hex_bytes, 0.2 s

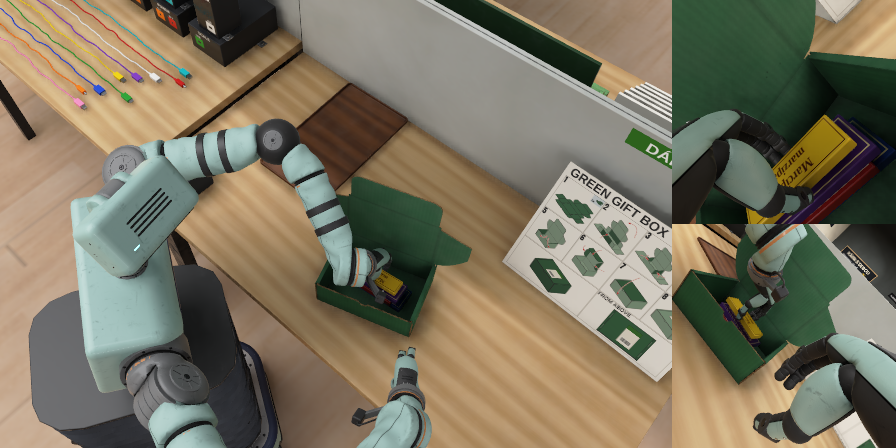R 117 1192 388, 5 97 25, 21 -26 94, 36, tips 13 15 104, 17 63 105, 4 64 105. L 83 1285 649, 0 100 -1, -58 -1 -82, 32, tips 13 -17 104, 18 -61 105, 3 -62 105. Base. Camera 1356, -1 85 52, 100 1 0

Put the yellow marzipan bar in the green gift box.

8008008008008008008BD8008008008008008008008008007F880583D800800800CA1800800800800800800800800800800800800
